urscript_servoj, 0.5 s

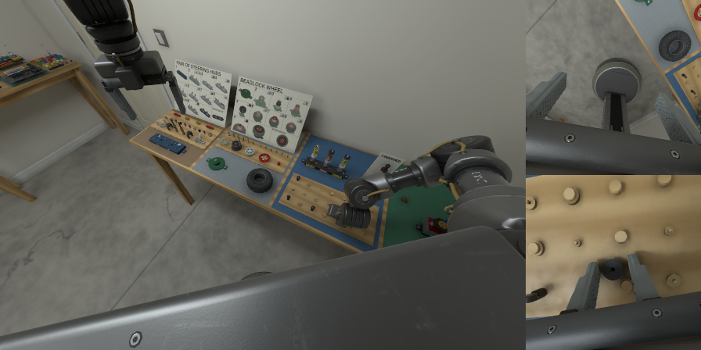R joints 64 52 -120 123 -58 -65 11, 349 -384 20, 36 -24 -90, -56 -83 0, 35. L joints 130 16 -117 88 -78 38 157, 550 168 460, 0 0 -100, 0 -100 0, 110. Torso joints 904. Base. Camera 121 -15 723, 57 -11 -81, -20 -98 0
servoj([1.1211, 0.9044, -2.0937, 2.1504, -1.0136, -1.1325, 0.1877]) # right
rq_move(173) # right
servoj([2.2615, 0.2749, -2.0427, 1.5276, -1.3528, 0.6719, 2.7372]) # left
rq_move(0) # left
set_torso([0.904])
set_base([0.000, 0.000, 0.0000])

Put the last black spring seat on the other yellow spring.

servoj([1.1167, 0.9116, -2.0919, 2.1481, -0.9827, -1.1333, 0.1544]) # right
servoj([2.2617, 0.2740, -2.0422, 1.5281, -1.3530, 0.6717, 2.7383]) # left
set_base([0.000, 0.000, -0.0002])
